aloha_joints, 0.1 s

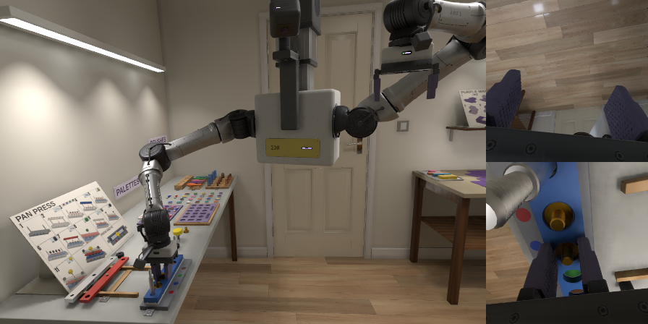R joints 66 50 -100 92 72 -63 26, 495 -311 830, 0 0 -100, 36 -93 0, 26. L joints -3 126 28 120 132 -90 41, 342 336 1348, 0 0 -100, 0 -100 0, 94. Torso joints 574. Base. Camera 1069 288 1333, -88 -44 -19, -44 90 -5
[-0.052, 2.191, 0.495, 2.103, 2.309, -1.569, 0.710, 1.00, 1.156, 0.871, -1.748, 1.600, 1.259, -1.093, 0.462, 0.28, 0.574, 0.000, 0.000, 0.000]

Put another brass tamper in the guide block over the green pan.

[-0.052, 2.192, 0.495, 2.103, 2.309, -1.568, 0.710, 1.00, 1.179, 0.893, -1.738, 1.637, 1.267, -1.123, 0.468, 0.28, 0.574, 0.000, 0.000, 0.000]
